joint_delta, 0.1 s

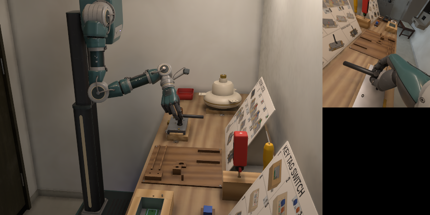R joints -3 11 -15 112 -32 -98 107, 444 -237 85, 36 0 -93, -2 -100 0, 13, tips 15 33 124, 24 60 125, 6 61 125, -10 43 56, -22 41 51. Torso joints 891. Base. Camera 606 -1760 693, -15 93 -35, 99 15 -2

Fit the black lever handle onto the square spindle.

R500500500499500501501487t501500500i500499500m500499500r500500500l501499501 B500500500
